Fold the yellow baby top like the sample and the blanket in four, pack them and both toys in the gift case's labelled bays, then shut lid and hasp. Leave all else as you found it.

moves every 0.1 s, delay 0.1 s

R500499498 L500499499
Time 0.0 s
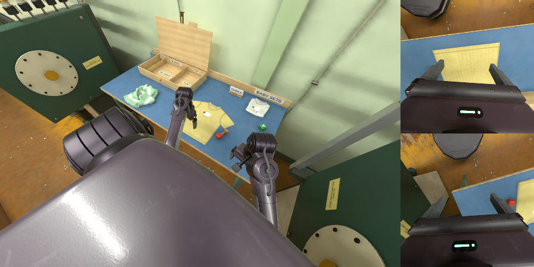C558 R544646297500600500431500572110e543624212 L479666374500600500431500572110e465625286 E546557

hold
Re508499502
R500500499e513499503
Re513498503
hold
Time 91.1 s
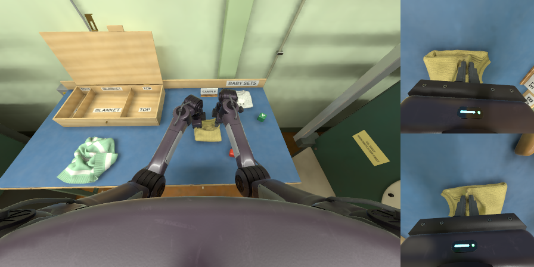C558 R521661363487599501501501400008e540614273 L496662363510598518497482598007e456615270 E500557

R500504499499500500500 L499504500499500500500
L500501498
hold
hold
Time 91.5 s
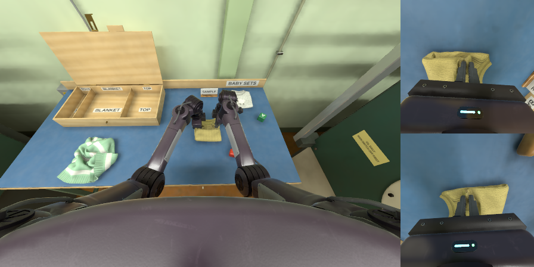C558 R521663363487599500501500400008e540614273 L496663363510598517497483598007e455615271 E500557

R500499500500500500505 L500500500500500500503
R500499502500500500510 L500500502500500500511
R499499503 L500499503
R499499503500500500519 L499499503500500500519
R500499502 L500499502
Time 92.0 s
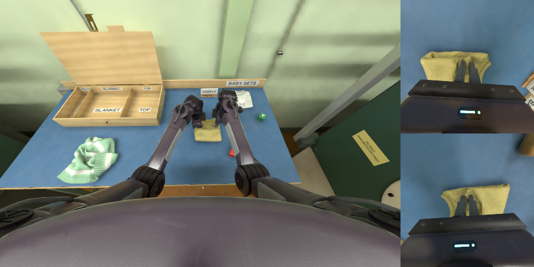C558 R521663365487599500501500400020e540613275 L496663364510598517497483599023e456614272 E500557

R500499502 L500499501
L500499501
R500498500
L499499500
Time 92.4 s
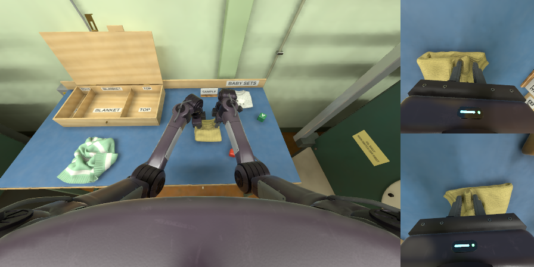C558 R521662366487599500501500400027e540612276 L496663365510598517497483599026e456614273 E500557

R500498500 L499498500500500500503
R500498503 L500498503
R500498506 L500498507
R500498508 L500498509
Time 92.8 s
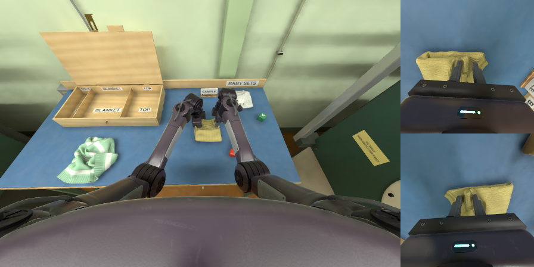C558 R521662367487599500501500400027e540611278 L496662366510598517497483599026e456612275 E500557

R500498508 L500498508
R499498508 L499498508
R499497508 L499498507
R500498507 L500498507
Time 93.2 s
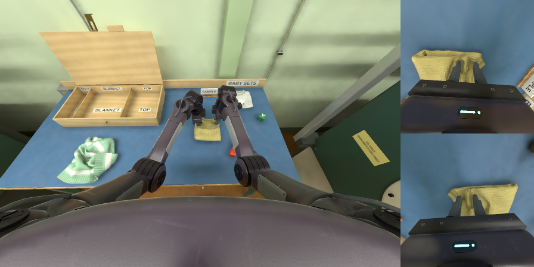C558 R521661371486599500501500400027e540608281 L496662370510598517497483599029e457610278 E500557

R500498507500500501500 L500498508
R500498508 L500497509501500499500
R501496508501500500503 L499496507
R507490505502500500500 L495490505502500500500
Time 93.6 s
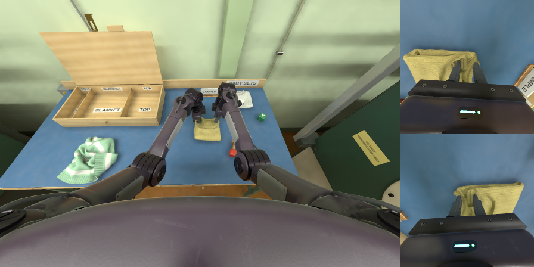C558 R521661375486599500501500400027e539604285 L496661374510598517497483599029e457607281 E500557

R513483503503500500500 L490483503504500500500
R515479502504501500500 L488480501504499500500
R515479502504501500500 L488479502504499500500
R515479503504501500500 L488479503504500500500
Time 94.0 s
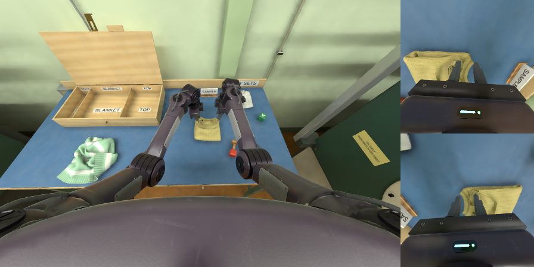C558 R526654377486599505500505400030e542606284 L492654376510597522496478597029e455609280 E500557

R514481503503500500500 L489481503503500500500
R509488501502500500500 L494488501
hold
hold
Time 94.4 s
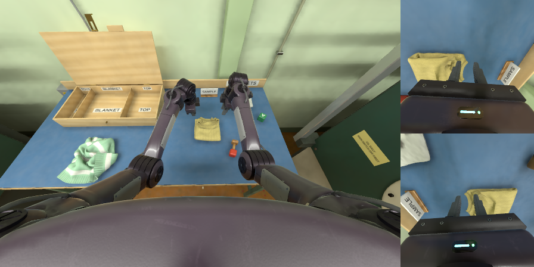C558 R531647379485599509500509400030e543606283 L488648377510596526496475597029e454609279 E500557

hold
hold
R498499495500496499503 L496498497501500501503
R497498492500492499504 L492496495
R496497490500491499500 L489495494
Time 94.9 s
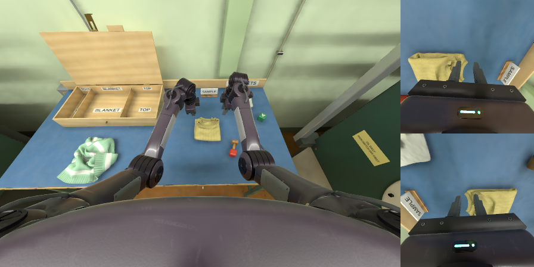C558 R531648377486599508504509400030e543607282 L487647377509596526497474597029e454610278 E500557

R495497490501490499506 L488494493499500501500
R494498488501488498500 L488495492
R494498488500486498500 L487495492
R494498488500486499500 L486494491500500501500
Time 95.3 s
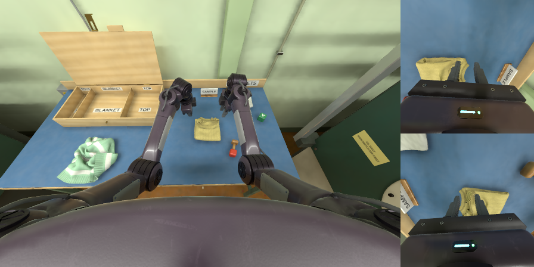C558 R529647373487599507521509403036e543609280 L482645374508596525497475597032e453612276 E500557

R493498487500485499505 L485494490499500501500
R493498486501484498500 L484494490499500501503
R493499486501483498503 L484494489
R492501487500483498500 L483494488500500502500
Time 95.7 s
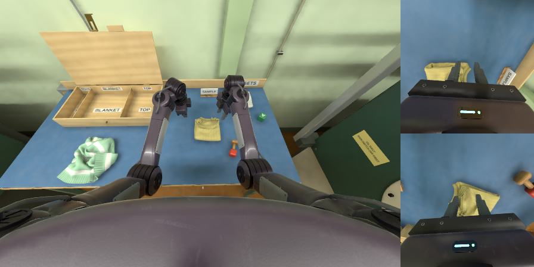C558 R526646368488599504544509411044e542612276 L476643370507597525497475597032e453614272 E500557

R491500487500482498503 L483495487499500502500
R491501487500482498500 L483496486
R492502488501482498503 L483495486499500501503
R491503488501482498500 L483495485
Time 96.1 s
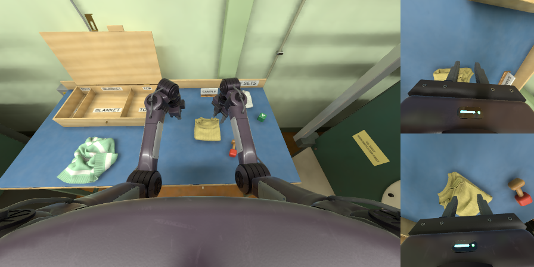C558 R522647363491600502567508426050e540613274 L468641365505597524498476597038e453617268 E500557

R491503488500481498503e501503496 L483496485500500502500
R491503489500481498500e503503497 L483497485500500502500
R491505489500482498500e502502497 L483498484499500501500
R491505490501483498500e501501497 L485498484499500501500
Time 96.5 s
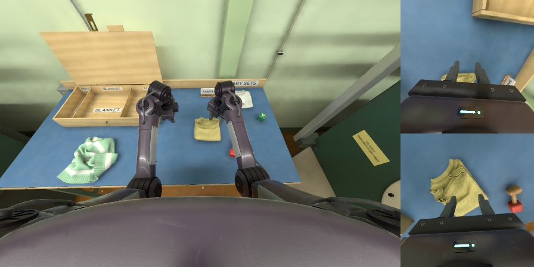C558 R518649358494600500585506448053e541615271 L461639359503597524498477597038e454619263 E500557

R491504492501483498500e501501498 L485498484499500502503
R492505492501484498500 L485498485
R492506492500485498503 L486498486499500501500e496504491
R492506494500486498500 L487499486e493504490
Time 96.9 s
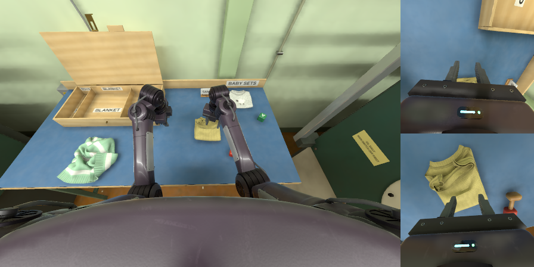C558 R514651355497600500596503471053e541616269 L454639352502597522499478597039e454621258 E500557

R492505495501487499500 L488499486500500501500e496504491
R493505495501488499500 L489500487500500501500
R494504495500489499500 L490500488
R495504496500490499500e503499502 L492500489499500501500
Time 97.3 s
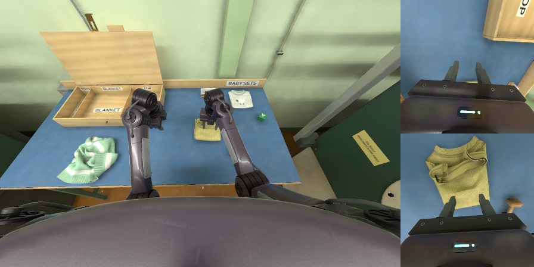C558 R511654353499600500600501491056e541616269 L449639347501598522499478598041e453623254 E500557

R495505497500492499500 L494499491
R498507503500495499500 L496499494500500501500
R499508509
R500509513
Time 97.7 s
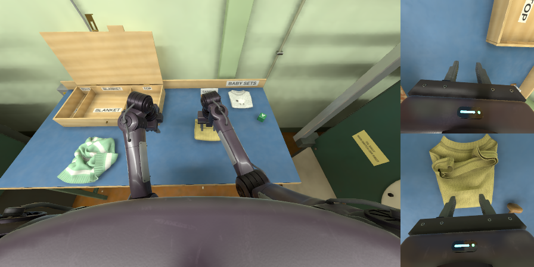C558 R509657354501600500600499501056e541615271 L446639344500598521499479598041e453623252 E500557

R500509512
R500509512
R501509512501500501497 L500499499
R501505512501500500509
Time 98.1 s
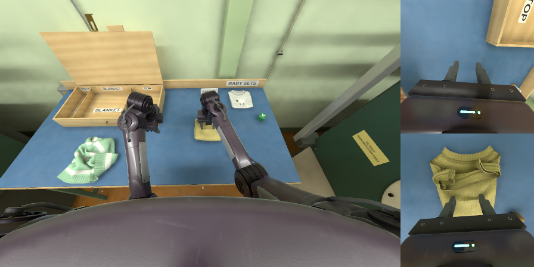C558 R509662359501600500600499501056e540612275 L446639344499598521499479598041e453623252 E500557

R501502511
R500501510
R500501510
R500501510e500488515
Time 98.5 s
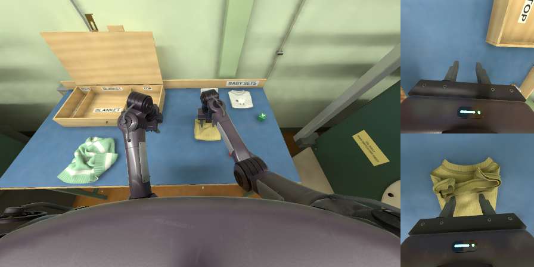C558 R509663365501600500600499501056e539609280 L446639344499598521499479598041e453623252 E500557

R501501511
R501502511500500501500
R500501511
R500500511
